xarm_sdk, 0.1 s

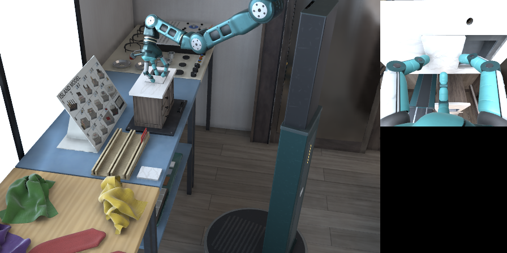R 567 -23 220, -28 -8 -96, -22 -96 15, 52, tips 0 -41 152, 38 22 152, -16 9 148. Base. Camera -398 1543 1120, 38 -75 -54, -89 -46 1
arm.set_servo_cartesian([567.3, -22.8, 219.5, 171.2, 14.3, -14.9])
arm.set_gripper_position(302)
arm.move_thumb(0.0, -41.2, 151.8)
arm.move_index(38.2, 22.0, 151.9)
arm.move_middle(-15.8, 9.1, 148.3)
base.move(0.0, 0.0, 0.0)

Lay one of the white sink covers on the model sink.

arm.set_servo_cartesian([567.4, -22.8, 222.5, 171.3, 14.3, -14.9])
arm.set_gripper_position(551)
arm.move_thumb(0.0, -58.2, 151.8)
arm.move_index(49.2, 29.0, 152.0)
arm.move_middle(-48.3, 27.9, 153.0)
